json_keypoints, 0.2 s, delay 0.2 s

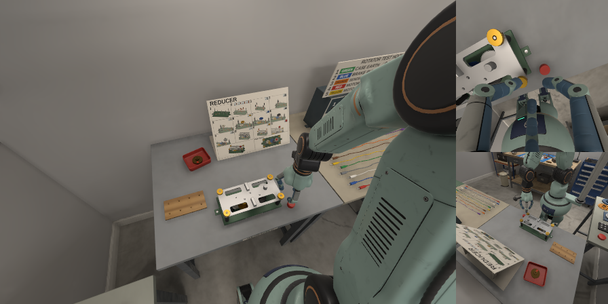R 321 -85 117, 1 0 -100, -72 -69 -1, 41, tips 0 -28 147, 25 14 147, -24 14 146. Base. Camera 45 197 715, 65 -11 -76, -17 -99 0
{"arm": {"points": [320.7, -85.2, 236.7, 343.1, -63.7, 116.9, 299.5, -105.8, 116.5], "thumb": [0.0, -28.1, 146.8], "index": [24.8, 14.1, 146.6], "middle": [-24.5, 13.9, 146.4]}, "base": [0.0, 0.0, 0.000]}

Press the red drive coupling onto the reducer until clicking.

{"arm": {"points": [314.2, -119.3, 195.7, 340.6, -104.6, 75.6, 287.4, -133.9, 75.7], "thumb": [0.0, -28.3, 146.8], "index": [25.1, 14.4, 146.5], "middle": [-25.1, 14.1, 146.3]}, "base": [-0.2, 0.0, 0.000]}
